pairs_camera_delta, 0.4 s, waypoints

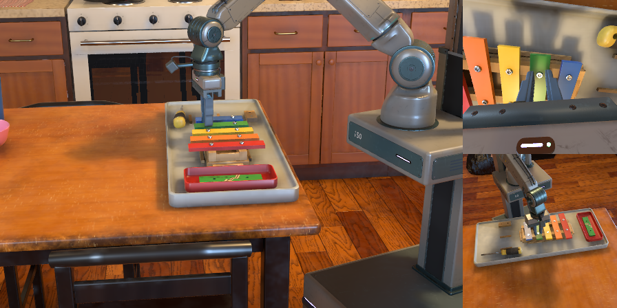R -62 -89 1757, 0 93 36, -29 -34 89, 18. Camera 630, -1 -93 -36

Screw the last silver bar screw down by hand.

position x=+0 y=+0 z=+1 rotation rx=+0.0 ry=-6.5 rz=-2.5
